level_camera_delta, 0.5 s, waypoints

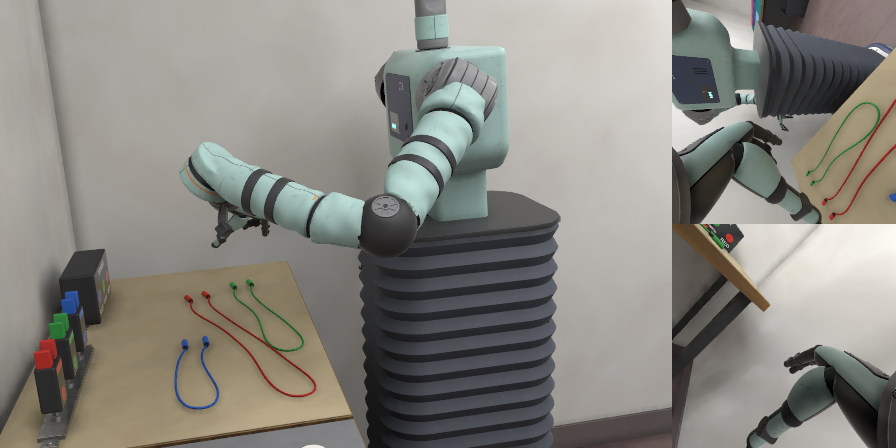R 78 611 1747, -36 91 21, -79 -42 46, 81, tips 13 -10 103, 18 89 104, 3 90 105. L -185 338 1206, -37 78 50, -80 0 -60, 61, tips 13 11 103, 13 -89 104, 5 -37 63. Base. Camera 1358, -1 26 97, 100 5 0

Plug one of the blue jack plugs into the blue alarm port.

R500500500t500500500i500500500m500500500 L500500500500500500501t500500500i501500500m500500500 B601479509
